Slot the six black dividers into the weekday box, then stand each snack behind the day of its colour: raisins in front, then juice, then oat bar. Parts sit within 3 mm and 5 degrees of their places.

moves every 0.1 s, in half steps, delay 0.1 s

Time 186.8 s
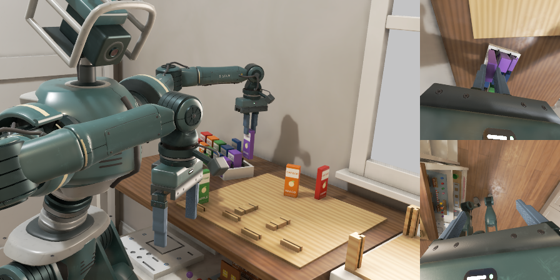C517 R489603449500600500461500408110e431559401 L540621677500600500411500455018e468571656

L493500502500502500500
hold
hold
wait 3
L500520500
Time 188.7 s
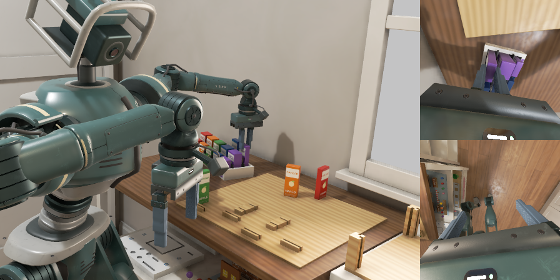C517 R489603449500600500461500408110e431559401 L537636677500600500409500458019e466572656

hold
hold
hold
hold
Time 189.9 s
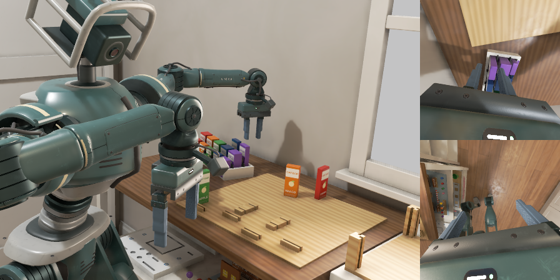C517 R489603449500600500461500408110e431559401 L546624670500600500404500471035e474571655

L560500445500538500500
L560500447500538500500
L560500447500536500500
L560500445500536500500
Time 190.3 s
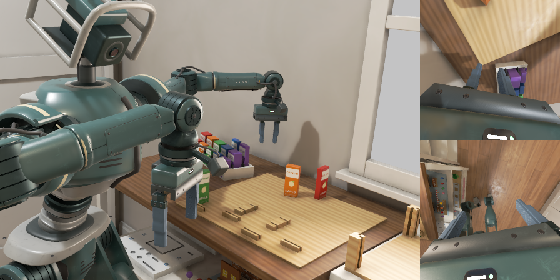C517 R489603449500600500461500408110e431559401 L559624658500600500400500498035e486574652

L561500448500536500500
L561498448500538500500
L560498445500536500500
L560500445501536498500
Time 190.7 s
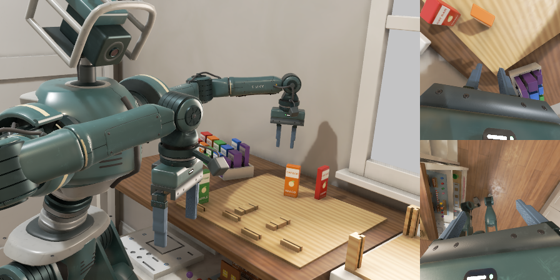C517 R489603449500600500461500408110e431559401 L572624647499600500403499526035e500578645

L560500447501536498500e559506462
L560500447500538500500e559500455
L560498447500538500500
L560498447500536500500
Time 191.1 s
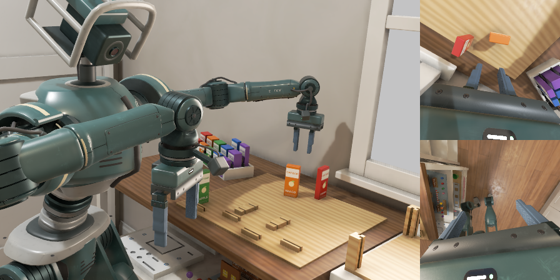C517 R489603449500600500461500408110e431559401 L585624635499600500414500551035e513579635

L557498448500532500500
L547500458501522498500
L535500468501512498500
L519500483
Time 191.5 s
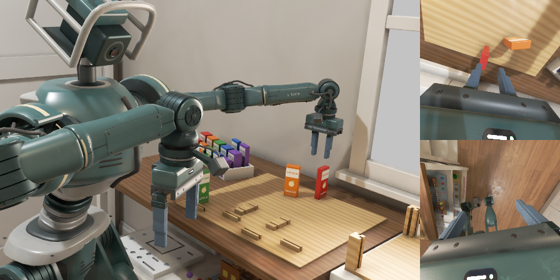C517 R489603449500600500461500408110e431559401 L596624625500600500426500567035e522578624

L506500494500502500500
hold
hold
hold
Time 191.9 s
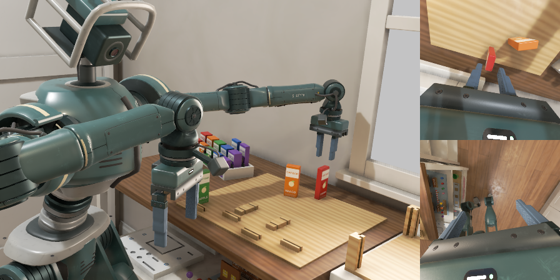C517 R489603449500600500461500408110e431559401 L598624624500600500427500568035e523578622

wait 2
L500516500
L500532500500502500500
L500540500
L497540501
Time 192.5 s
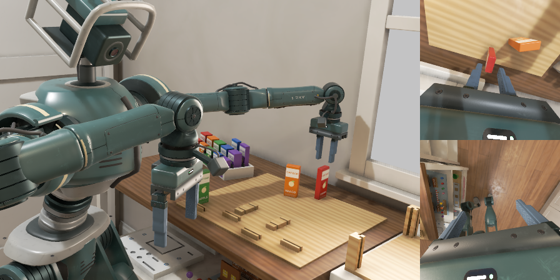C517 R489603449500600501461500408110e431559401 L597628624500600500428500569035e523580623

L499538502
L500532500
L501518498
hold
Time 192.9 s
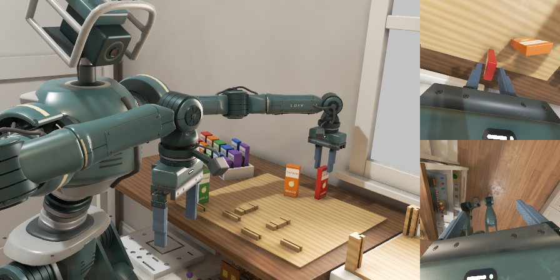C517 R489603449500600500461500408110e431559401 L597635624500600500428500569035e523583623

L500500500
L500500500500500500482
hold
hold
hold
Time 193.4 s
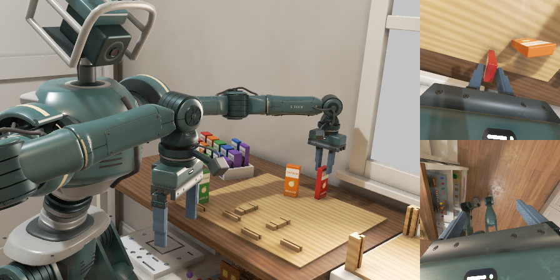C517 R489603449500600500461500408110e431559401 L597636624500600500428500569025e523583623

hold
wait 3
L497472503500500500497
L492446510500500500496
L480432525500496500508
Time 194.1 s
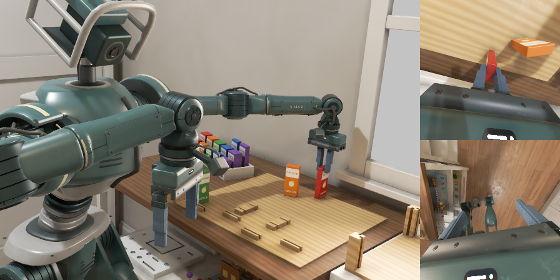C517 R489603449500600500461500408110e431559401 L597632624500600500428500569018e522581624

L468436542500492500500
L461452554500480500500
L455470560500468500500
L450482567500462500500
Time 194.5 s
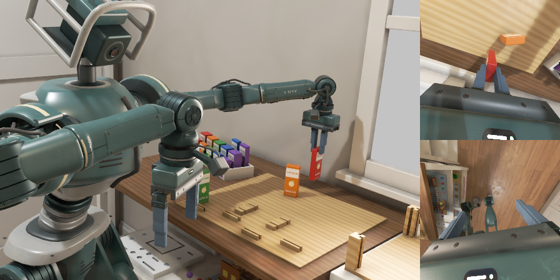C517 R489603449500600501461500408110e431559401 L590620633500600500421500561018e515578633

L446488574499462502500
L443490575499462502500
L443490575500462500500
L443490575500462500500
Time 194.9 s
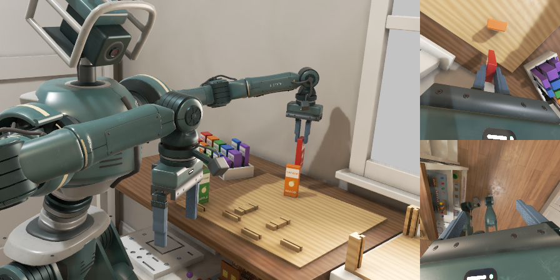C517 R489603449500600501461500408110e431559401 L578617649500600500407500536018e504577642

L443490575500462500500
L445492576500462500500
L445492576500462500500
L443490575500462500500
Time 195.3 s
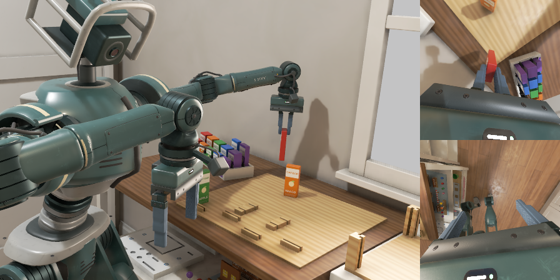C517 R489603449500600501461500408110e431559401 L568615663500600500401500512018e496576647

L443490575500462500500
L442490577500462500500
L442492577500462500500
L445490576500462500500
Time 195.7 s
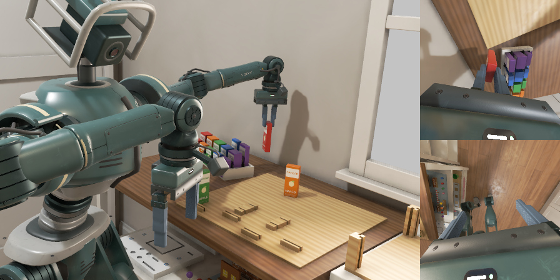C517 R489603449500600501461500408110e431559401 L554613682500600499402500480018e487575651

L447490570500464500500
L456494558500476500500
L467496543501488503500
L483498524
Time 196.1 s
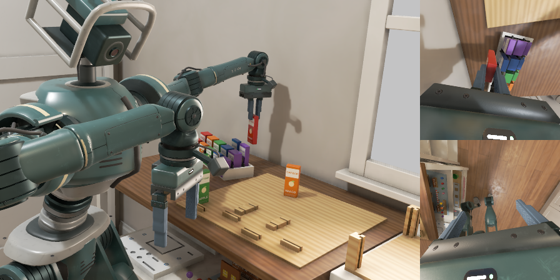C517 R489603449500600501461500408110e431559401 L544611696501600499409500459018e485574652

hold
hold
hold
B499501500
B493504500
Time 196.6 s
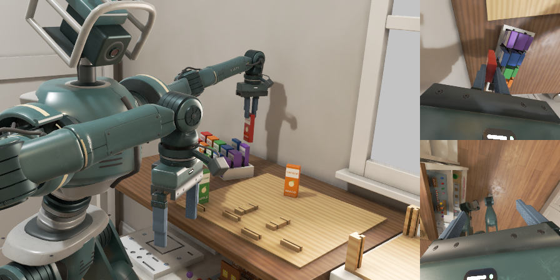C517 R489603449500600501461500408110e431559401 L542611697499600500409499458018e486574652

B481509500
B468515500
L494500504499500497500 B457520501
L497500503 B449524501
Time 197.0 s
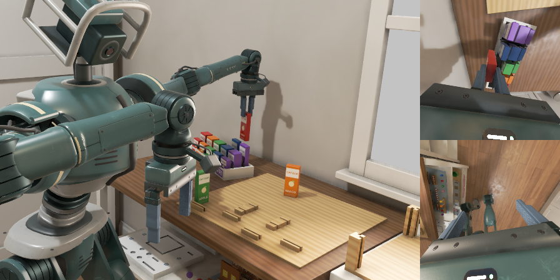C517 R482603457500600501461501408110e423559411 L536611705499600500409499458018e476574662

B445525501
B446525500
B451523500
B458520500
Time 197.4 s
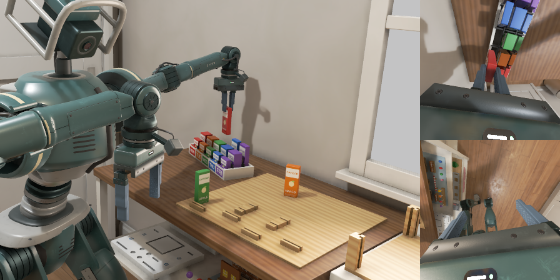C517 R467603474500600500461500408110e410559425 L520611722500600500409500458018e463574677

B469515500
B482509500
hold
hold
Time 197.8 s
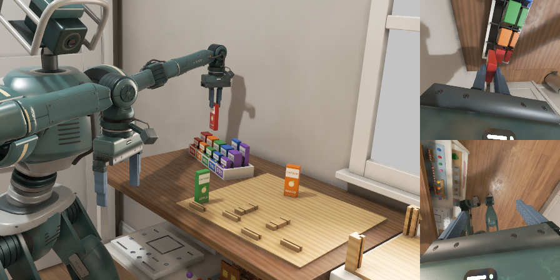C517 R456603487500600500461500408110e399559438 L509611735501600499409500458018e453574689

hold
hold
hold
L500500500
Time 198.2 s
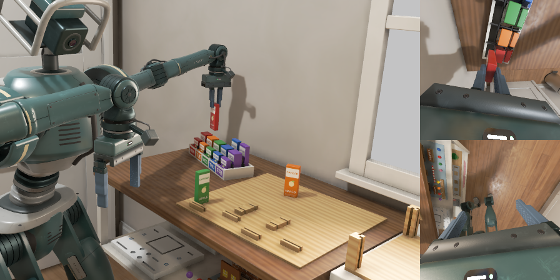C517 R457603486500600500461500408110e400559437 L510611734500600500409500458018e453574689

hold
hold
L503520499
L505540498
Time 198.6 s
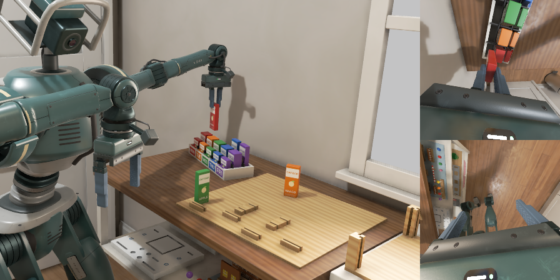C517 R457603486500600501461500408110e400559437 L510613734500600500409500458018e453574689

L504546499
L504542499
L503526499
hold
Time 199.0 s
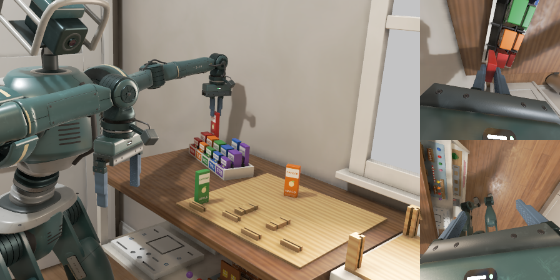C517 R457603486500600501461500408110e400559437 L511621734500600500409500458018e451574689

hold
hold
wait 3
L499520502
L501540503
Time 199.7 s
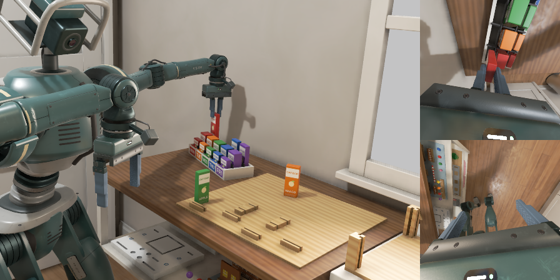C517 R457603486500600501461500408110e400559437 L511623734500600500409500458018e451574689

L501552503
L502554501
L500546500
L500532500
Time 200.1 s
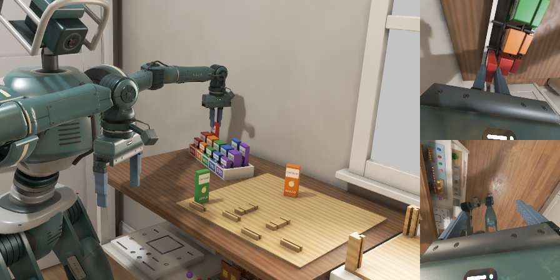C517 R457603486500600501461500408110e400559437 L511634734500600499409500458018e451575689

L500516500
hold
hold
hold
L500500500500500500511
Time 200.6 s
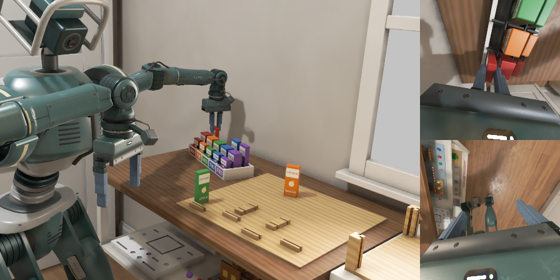C517 R457603486500600501461500408110e400559437 L511636734500600499409500458018e452575689

hold
hold
hold
hold
hold
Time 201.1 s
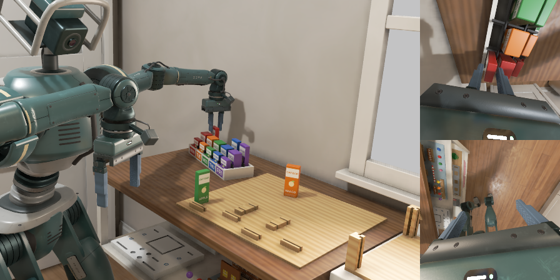C517 R457603486500600500461500408110e400559437 L511636734500600499409500458029e452575689

L500474500
L498448493500502500506
L495444466500504500500
L495456437500510500500e447492513
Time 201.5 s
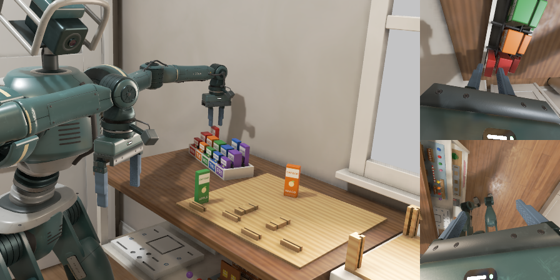C517 R457603486500600500461500408110e400559437 L511628731500600500409500459035e448574690

L493474413500520500500e442496513
L490490399500530500500e443498511
L488500392500534500500
L491502390498534499500
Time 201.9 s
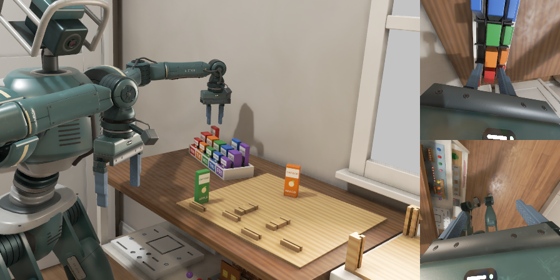C517 R457603486500600500461500408110e400559437 L509624711501600501403501478035e436573693

L491502390497534501500
L491500390499536502500
L489500390499536502500e491504501
L491500390498536499500e500506500
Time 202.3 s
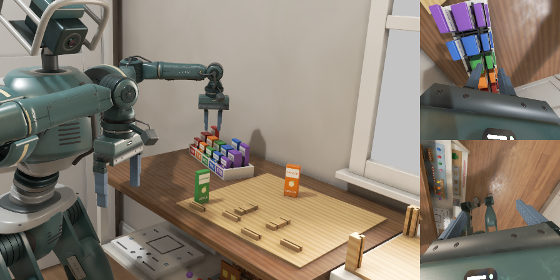C517 R457603486500600500461500408110e400559437 L507624687500600501400500503035e432572693

L491502388498536499500e506506500
L491502388497534501500e520504499
L491500390497534501500e529504498
L491500390499534502500e537506496
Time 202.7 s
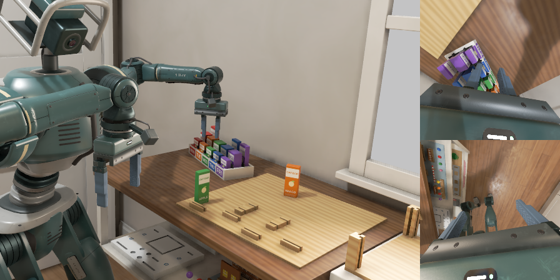C517 R457603486500600500461500408110e400559437 L505624664500600500404500529035e435573693

L491500390500536500500
L491500390500536500500
L490500392499534502500
L491500390497534501500
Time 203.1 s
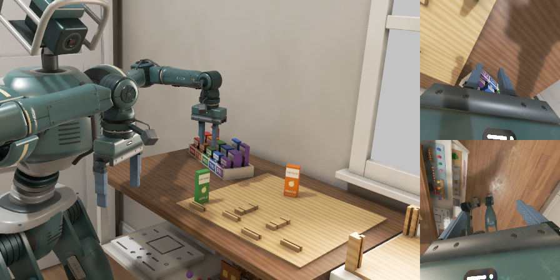C517 R457603486500600500461500408110e400559437 L503624644500600501413500550035e443574691

L491500390498534499500
L490498392500534500500
L492498393500534500500
L492500397500532500500
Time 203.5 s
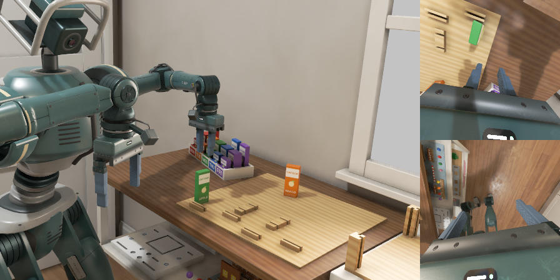C517 R457603486500600500461500408110e400559437 L500624618500600501431500572035e465577683

L491500418498520499500
L493500442
L498500471
hold
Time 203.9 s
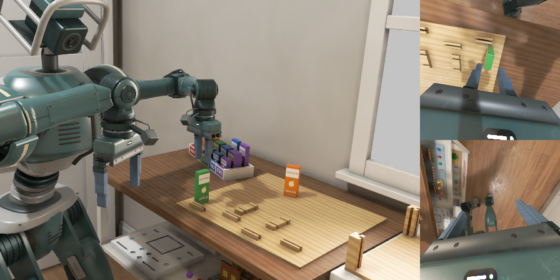C517 R457603486500600500461500408110e400559437 L499624604500600500438500578035e477579675

L500500500
hold
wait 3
L497516501500498500500
L497532501
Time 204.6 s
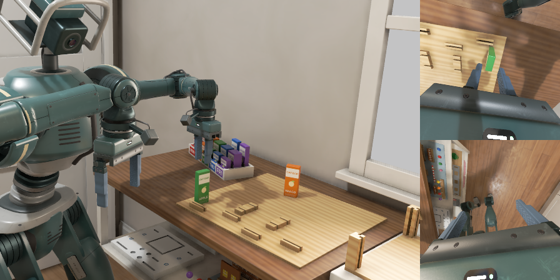C517 R457603486500600500461500408110e400559437 L499624604501600500437501578035e476580675

L497542501502498501500
L500542500500498500500
L500538500
L500532500e500496500
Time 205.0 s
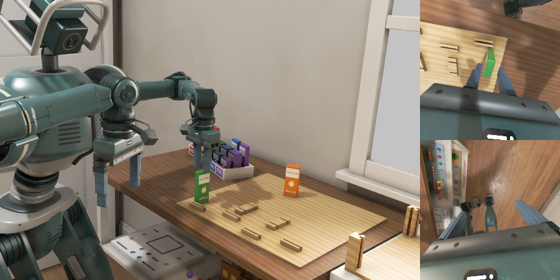C517 R457603486500600501461500408110e400559437 L498632604500600500436500577035e476581676

L500518500500500500500e500496500
hold
hold
L500500500500500500482
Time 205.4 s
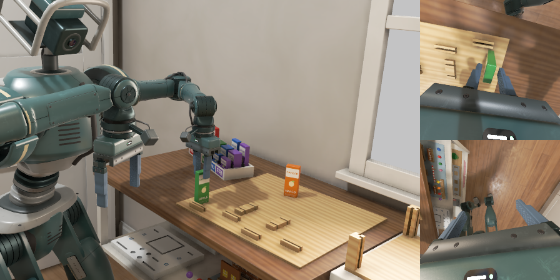C517 R457603486500600500461500408110e400559437 L498636605500600500436500577035e476581676

hold
hold
hold
hold
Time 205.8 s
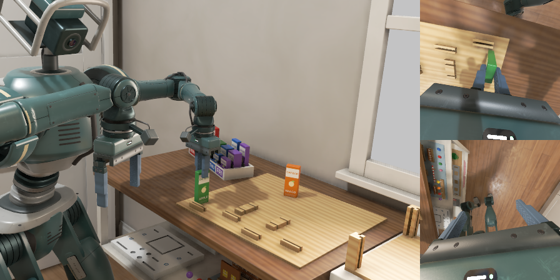C517 R457603486500600500461500408110e400559437 L498636605500600500436500577018e476581676

hold
L501474504500500500497
L500450513500500500496
L506438532500496500508
L513442553500488500500
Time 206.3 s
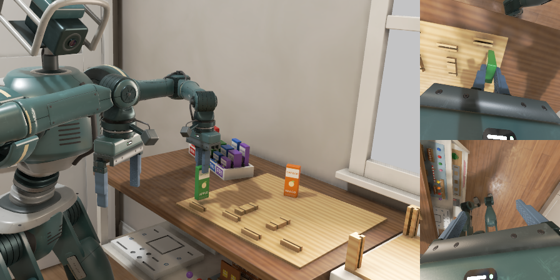C517 R457603486500600501461500408110e400559437 L499629606500600500436500577018e473579678

L520454573500476500500
L523468585500468500500
L523474589500464500500
L522476591500462500500
